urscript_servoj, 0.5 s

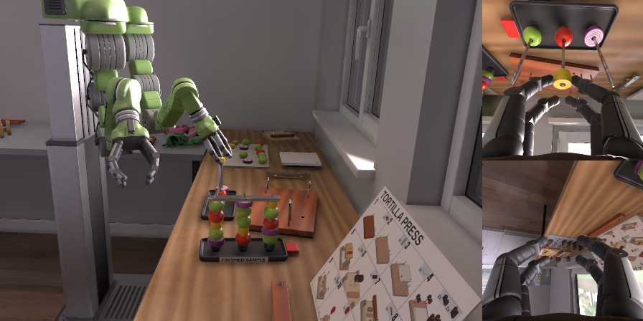R joints 63 -25 52 108 140 112 57, 273 -609 247, 26 -64 -72, 93 38 0, 44, tips 18 -30 147, 18 30 147, -18 30 146, -18 -30 147. L joints -57 24 12 89 105 132 87, 465 -199 186, 53 -1 -85, 1 100 0, 25, tips 19 20 146, 18 -21 146, -18 -12 144, -18 12 144. Torso joints 737. Base. Camera 537 -1549 585, -1 96 -29, 100 2 2
servoj([1.0993, -0.4289, 0.9060, 1.8857, 2.4444, 1.9514, 0.9937]) # right
rq_move(166) # right
set_thumb([0.018, -0.030, 0.147]) # right
set_index([0.018, 0.030, 0.147]) # right
set_middle([-0.018, 0.030, 0.146]) # right
set_ring([-0.018, -0.030, 0.147]) # right
servoj([-1.0009, 0.4135, 0.2151, 1.5543, 1.8307, 2.2981, 1.5159]) # left
rq_move(205) # left
set_thumb([0.019, 0.020, 0.146]) # left
set_index([0.018, -0.021, 0.146]) # left
set_middle([-0.018, -0.012, 0.144]) # left
set_ring([-0.018, 0.012, 0.144]) # left
set_torso([0.737])
set_base([0.000, 0.000, 0.0000])

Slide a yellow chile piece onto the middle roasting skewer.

rq_move(165) # right
servoj([-1.0019, 0.3808, 0.0672, 1.4990, 2.0419, 1.9674, 1.8172]) # left
rq_move(236) # left
set_thumb([0.019, 0.014, 0.145]) # left
set_index([0.018, -0.012, 0.144]) # left
